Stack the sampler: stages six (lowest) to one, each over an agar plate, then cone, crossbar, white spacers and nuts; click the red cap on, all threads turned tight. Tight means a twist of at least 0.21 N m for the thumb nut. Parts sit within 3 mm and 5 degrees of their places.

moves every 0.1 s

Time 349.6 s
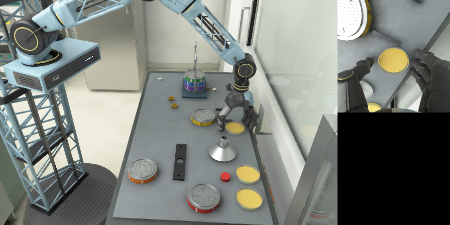C534 R572684501500600499596500529101t500435676i530559678m500559678r470560678e484541512

Rt500504500
Rt500501500m500499500
hold
Rt500503500i500496500m500495500r500496500
Rt500507500i500493500m500492500r500492500
Rt500510500i500490500m500489500r500490500
Rt500511500i500489500m500489500r500489500
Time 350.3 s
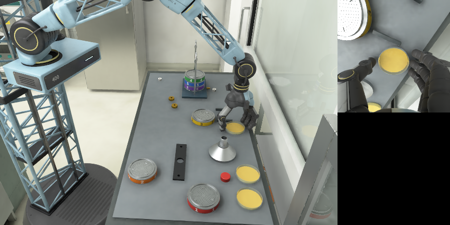C534 R572684501500600499596500529087t500442676i530553678m500552678r470553678e484541512

Rt500509500i500489500m500495500r500489500
Rt500495500i500495500m500501500r500495500
Rt500499500i500500499m500499500r500500499
Rt500503500i500500499m500497500r500501500
Rt500508500i500499500m500496500r500499500
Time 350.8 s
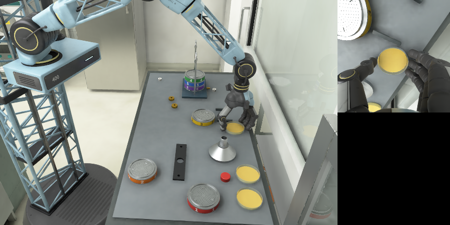C534 R572684501500600499596500529082t500444676i530544678m500550678r470545678e484541512

R500498500t500507499i500498500r500498500
R500491500i500498500m500495499
R500480500t500505500i500498500m500493500r500498500
R500464500t500505500i500498500m500492500r500498500
R500449500i500498500m500491500r500498500
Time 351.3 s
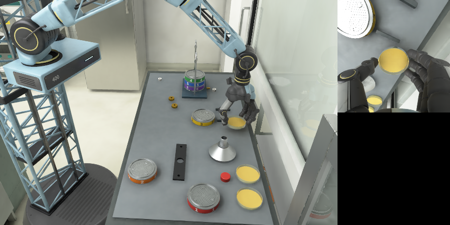C534 R572673501501600499596500529080t500447676i530542678m500551678r470543678e481536512

R498440504
R496438509
R492440518500499501500
R488443526
R485450536
